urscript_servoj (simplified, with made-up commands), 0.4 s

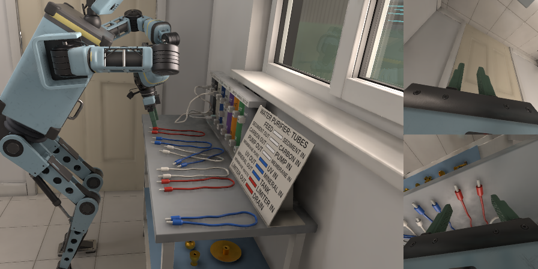R joints 128 18 -112 126 -110 76 -60, 392 -53 53, 26 -3 -96, 14 99 0, 83. L joints 151 43 -120 112 -79 104 -15, 451 313 206, -12 47 -87, -97 -25 0, 28. Torso joints 362. Base. Camera 270 -1460 524, 22 91 -35, 98 -21 8
right: servoj([2.2288, 0.3128, -1.9628, 2.1943, -1.9253, 1.3347, -1.0504])
right: rq_move(62)
left: servoj([2.6413, 0.7529, -2.0919, 1.9472, -1.3827, 1.8119, -0.2624])
left: rq_move(190)
set_torso([0.362])
set_base([0.000, 0.000, 0.0000])

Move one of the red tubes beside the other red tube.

right: servoj([2.1602, 0.2900, -2.0336, 2.1535, -2.0232, 1.2941, -1.0218])
left: servoj([2.6380, 0.7526, -2.0933, 1.9477, -1.3843, 1.8096, -0.2613])
set_torso([0.364])
set_base([0.000, 0.000, 0.0001])
